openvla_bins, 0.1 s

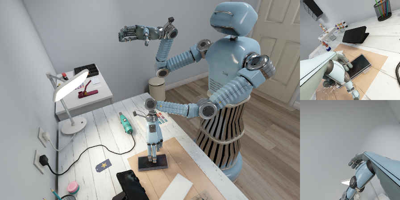R -80 -298 773, -24 80 -55, -96 -29 -2, 108, tips 16 23 126, 25 155 127, 7 155 127, -11 156 122, -28 156 103. L 8 269 843, 4 72 69, -9 -68 72, 86, tips 16 -37 127, 26 -140 127, 7 -140 126, -9 -63 72, -21 -61 63. Camera 1502, -9 -81 -57

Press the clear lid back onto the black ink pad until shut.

128 128 128 128 128 128 255 128 128 128 128 128 128 128 128 128 128 128 128 128 128 128 128 128 128 128 128 128 206 128 128 128 128 128 128 128 128 128 128 128 128 128 128 128
